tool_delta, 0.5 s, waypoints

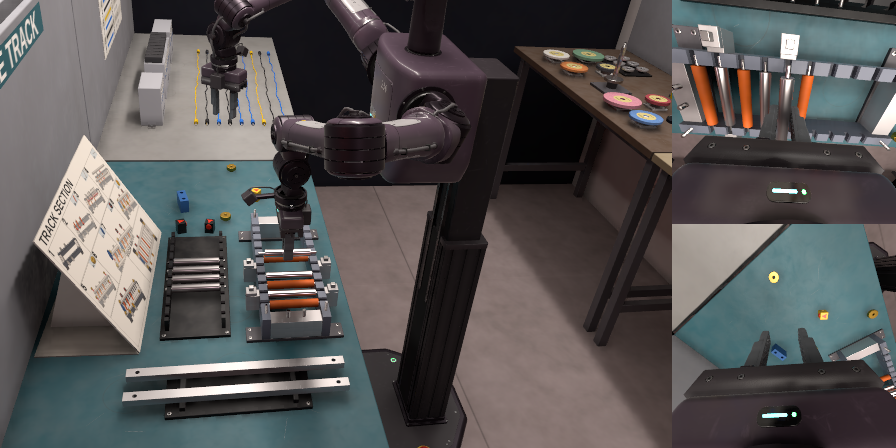R -244 679 1595, 0 100 0, 94 0 -35, 40. L -40 805 1144, 0 100 0, -17 0 99, 17. Base. Camera 898, 4 53 84, 100 -8 0

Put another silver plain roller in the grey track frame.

R499500500500500500500 L499501512500500500483 B500500500
